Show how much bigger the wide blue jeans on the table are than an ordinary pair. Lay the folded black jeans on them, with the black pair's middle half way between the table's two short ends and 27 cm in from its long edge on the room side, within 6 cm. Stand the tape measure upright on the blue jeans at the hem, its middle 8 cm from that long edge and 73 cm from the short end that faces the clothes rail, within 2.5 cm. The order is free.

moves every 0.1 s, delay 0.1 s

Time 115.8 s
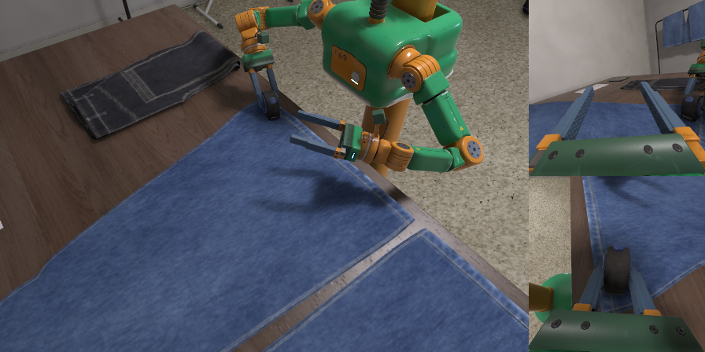C549 R506684472527566430407500464033e497667560 L518654420404482523521509597080e621681423

Le485522512
R501504501501500500534 L500500501500500500490e482522513
L500500501501499499500e487514509
L499499502502499498500
L499497503503499498500
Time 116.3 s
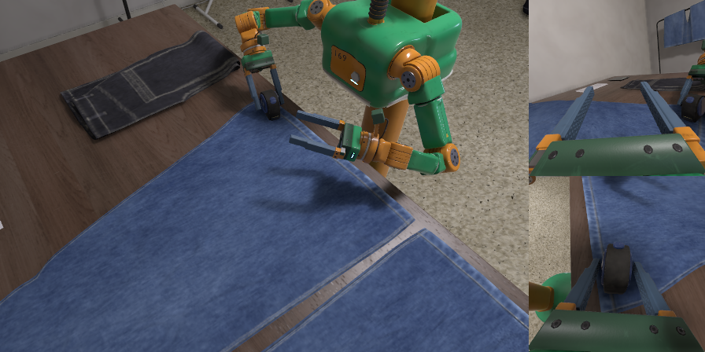C549 R506685472527566430407500464066e497667560 L518654420404482522520508598079e613691428

L498497504506499496500
R500498501 L497497505509499494500
R500496503 L495497507511498492500
R499492505 L494496508512497491500
R498488507 L494495509514497490500e506471482
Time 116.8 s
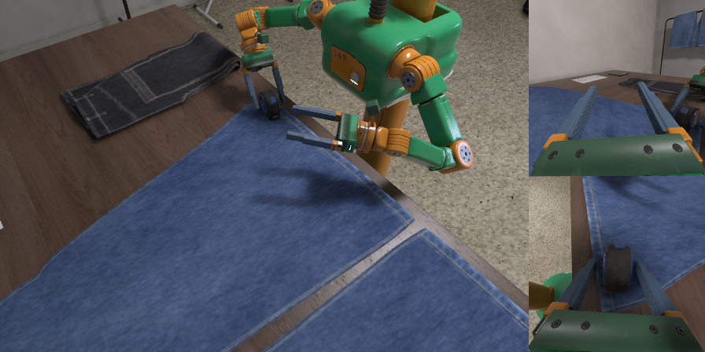C549 R506684473527567431407500464067e497666560 L515653422402490516517491598070e617685424

R497483511 L494495510515498490500
R496480514500500501500 L494495510516498489500
R493480519500499502500 L494495509516497489500
R490481524500499503500 L494495509515496490500
R487484530501499505500 L494495509515497490500
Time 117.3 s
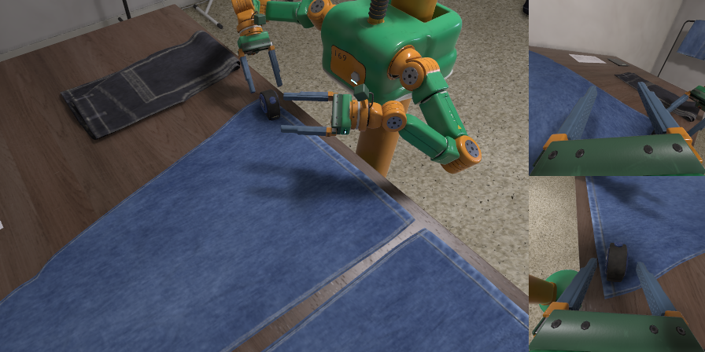C549 R502674481526567431407498463067e498662563 L511650427401506511508462592070e615674416

R484489535501498507500 L494496510515497489500
R481494539501498508500 L494496510515497489500
R479499544502498509500 L494495510515497489500
R478501546503497511500 L495495510515498489500
R477501546503497512500 L495494510515498490500
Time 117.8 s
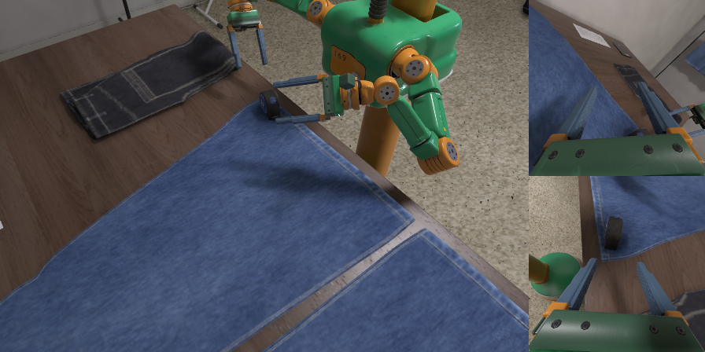C549 R490670504517572433410484460067e511645580 L507647432404525509491435576070e597668410

R476501547502498512500 L495494510515497490500
R476501548502498512500 L495495510515497489500
R476502548503497512500 L495495511515497489500
R476502548504497512500 L495495510514497490500
R476502548504498512500 L495495510514497490500
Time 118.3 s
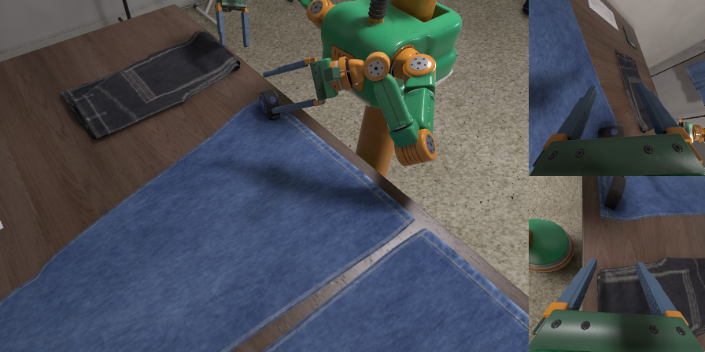C549 R478670526506576435416468455067e520638584 L504645437409539513474421556070e585662410

R476502547503498512500 L495495510515497490500
R477502545503498512500 L496494510515497490500
R479502541504498511500 L496495510515497489500
R483501534504499509500 L496495510514497490500
R487501527503499507500 L496495509513498491500
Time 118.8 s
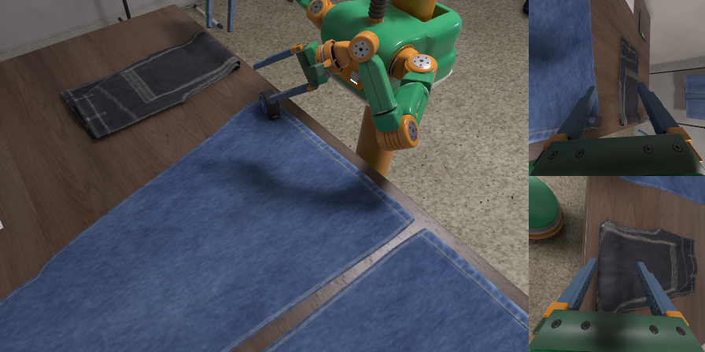C549 R465670550493577437426453451067e518640584 L500642443417552521455416530070e574653412

R491502520502499505500e490501495 L498495507511498493500
R494502513e493498495 L498496506508498495500
R498501507502500501500 L499497505506499496500
R500501503501500501500 L500498502504499498500
L501499501502499499500
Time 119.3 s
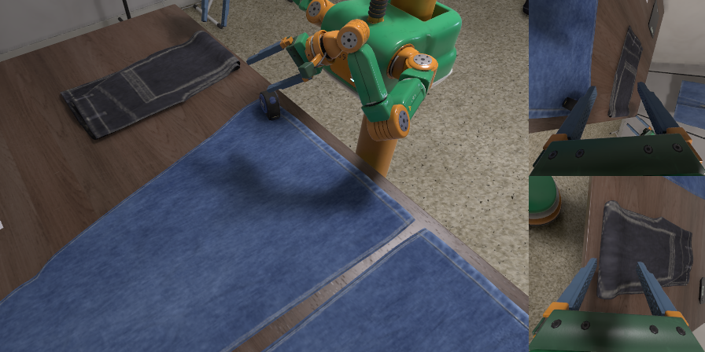C549 R461670558489578439430450449067e514640581 L498640447423557527445418515070e569648415

hold
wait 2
L501500499
R502499499
R502499498
R502500498
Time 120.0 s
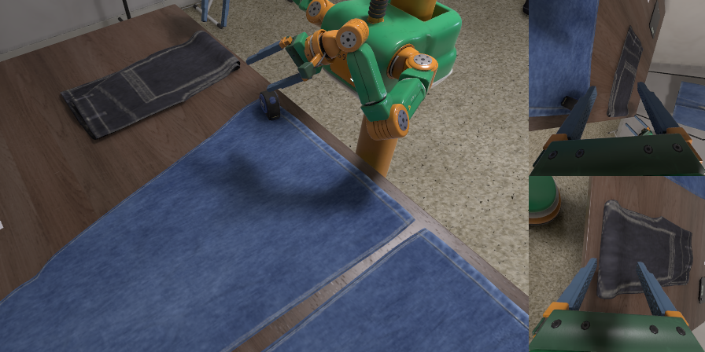C549 R461670558489578439430450449067e514640581 L498640447423557528444418514070e568648415

hold
hold
hold
R502502499
R501505498501500499500
R499511497
